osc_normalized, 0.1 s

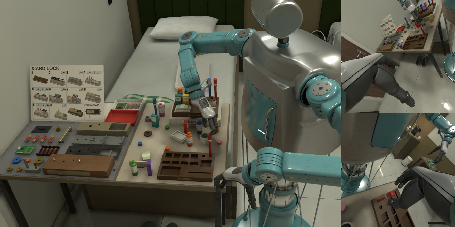R 279 -131 973, -3 0 -100, -10 99 0, 43, tips 15 18 125, 24 76 126, 7 76 126. L 376 305 1045, 0 0 -100, -47 88 -1, 96, tips 15 12 123, 21 -106 124, 4 -106 125. Base. Camera 728 971 1854, -21 -80 -55, -95 31 -9

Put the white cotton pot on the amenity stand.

[-0.021, -0.105, -0.008, 0.000, 0.000, 0.000, -0.15, 0.000, 0.000, 0.000, 0.000, 0.000, 0.000, 0.000, 0.000, 0.000, 0.000, 0.000, 0.000, 0.000, 0.000, 0.000, -1.00, 0.000, 0.000, 0.000, 0.000, 0.000, 0.000, 0.000, 0.000, 0.000, 0.000, 0.000, 0.000]
